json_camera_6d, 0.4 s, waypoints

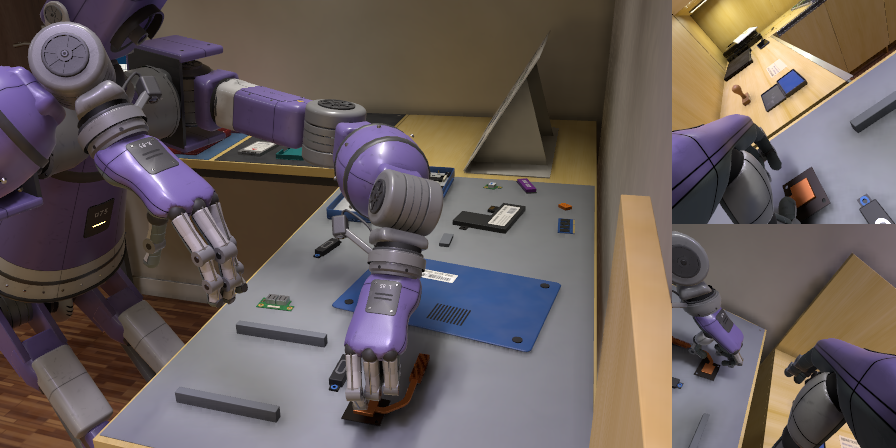R -144 46 660, 5 92 39, 82 19 -55, 96, tips 15 -12 123, 21 106 124, 4 106 125, -13 107 122. L 41 194 760, 5 92 40, 33 -39 86, 20, tips 17 -22 106, 17 -71 107, 6 -43 74, -10 -40 66. Base. Camera 514, -5 -92 -39
{"right": {"position": [-0.144, 0.046, 0.660], "rotation": [0.576, -0.350, 0.739, 0.816, 0.189, -0.547], "gripper": 0.096, "thumb": [0.015, -0.012, 0.123], "index": [0.021, 0.106, 0.124], "middle": [0.004, 0.106, 0.125], "ring": [-0.013, 0.107, 0.122]}, "left": {"position": [0.041, 0.194, 0.760], "rotation": [-0.942, -0.087, 0.325, 0.333, -0.390, 0.859], "gripper": 0.020, "thumb": [0.017, -0.022, 0.106], "index": [0.017, -0.071, 0.107], "middle": [0.006, -0.043, 0.074], "ring": [-0.010, -0.040, 0.066]}, "base": [0.000, 0.000, 0.000]}

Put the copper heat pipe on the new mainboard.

{"right": {"position": [-0.144, 0.045, 0.660], "rotation": [0.576, -0.350, 0.739, 0.816, 0.188, -0.546], "gripper": 0.096, "thumb": [0.015, -0.012, 0.123], "index": [0.021, 0.106, 0.124], "middle": [0.004, 0.106, 0.125], "ring": [-0.013, 0.107, 0.122]}, "left": {"position": [0.045, 0.222, 0.775], "rotation": [-0.943, -0.089, 0.322, 0.330, -0.392, 0.859], "gripper": 0.020, "thumb": [0.016, -0.022, 0.106], "index": [0.017, -0.072, 0.107], "middle": [0.006, -0.043, 0.074], "ring": [-0.010, -0.041, 0.065]}, "base": [0.000, 0.000, 0.000]}
